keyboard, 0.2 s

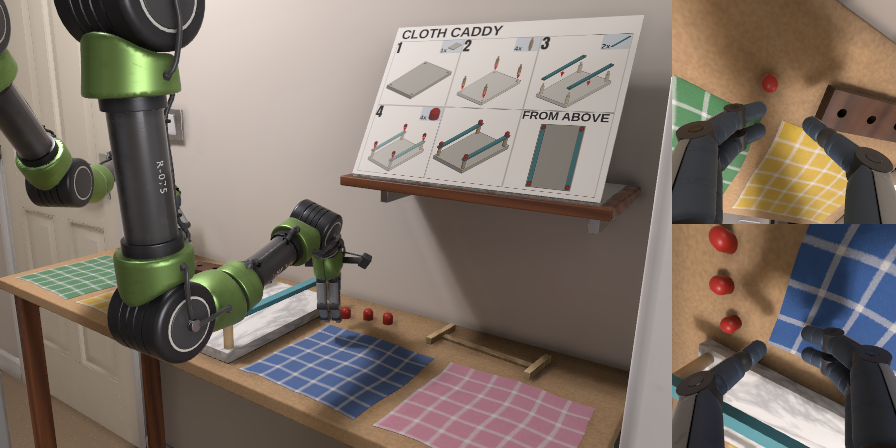R -1 447 1086, 11 97 22, -14 23 -96, 33, tips 0 -26 145, 12 25 146, -12 24 147. L -438 421 1480, 9 100 -3, 96 -9 -27, 34, tips 0 27 145, 12 -25 147, -12 -25 147. Base. Camera 501, 0 24 97, 100 -1 0

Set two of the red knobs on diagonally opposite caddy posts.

R> d6 f2 w20 e1 x1 L> a1 f10 w9 i1 e1 j2 x1
